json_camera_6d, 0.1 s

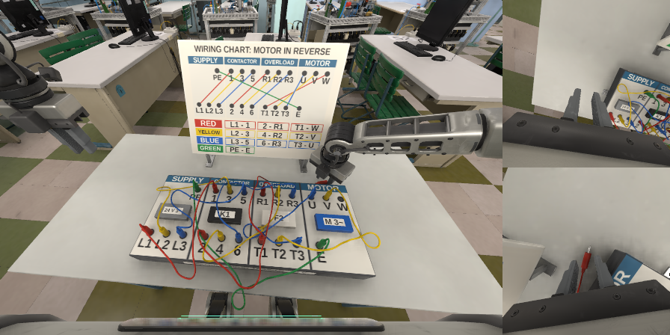R 248 38 565, 19 50 84, 63 60 -50, 30. L -401 -48 400, 0 64 77, 100 -1 1, 21. Base. Head 0 50. Camera 492, 0 -64 -77
{"right": {"position": [0.248, 0.038, 0.565], "rotation": [0.755, -0.625, 0.199, 0.626, 0.597, -0.502], "gripper": 0.030}, "left": {"position": [-0.401, -0.048, 0.400], "rotation": [-0.009, -0.765, 0.644, 1.000, -0.007, 0.006], "gripper": 0.021}, "base": [0.000, 0.000, 0.000], "head": [0.000, 0.873]}

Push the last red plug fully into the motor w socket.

{"right": {"position": [0.248, 0.046, 0.575], "rotation": [0.751, -0.627, 0.209, 0.633, 0.591, -0.500], "gripper": 0.030}, "left": {"position": [-0.401, -0.047, 0.401], "rotation": [-0.009, -0.765, 0.644, 1.000, -0.007, 0.007], "gripper": 0.021}, "base": [0.000, 0.000, 0.000], "head": [-0.003, 0.872]}
